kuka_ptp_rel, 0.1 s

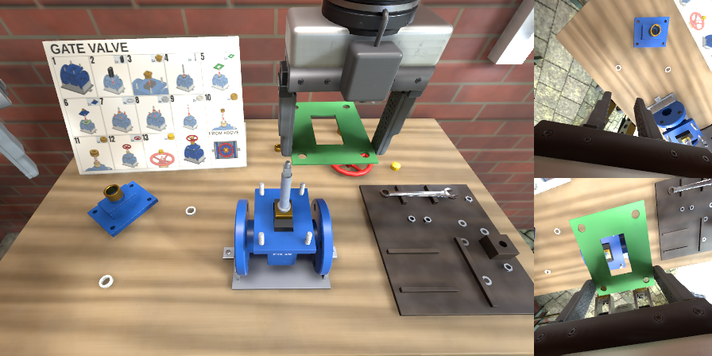R joints 120 30 -94 115 -62 90 83, 331 -72 294, 1 0 -100, 2 -100 1, 91. L joints 132 75 -108 130 -67 101 -85, 299 284 274, 0 0 -100, 64 -77 0, 37. Torso joints 353. Base. Head 0 49. Camera 118 0 476, 66 0 -75, 0 -100 0

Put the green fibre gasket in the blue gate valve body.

R: PTP_REL {A1 0.12, A2 -2.46, A3 -0.06, A4 -0.04, A5 0.13, A6 -1.27, A7 2.06}
R: GRIP(88.1)
L: PTP_REL {A1 0.09, A2 -0.03, A3 0.07, A4 -0.07, A5 0.12, A6 0.10, A7 0.00}
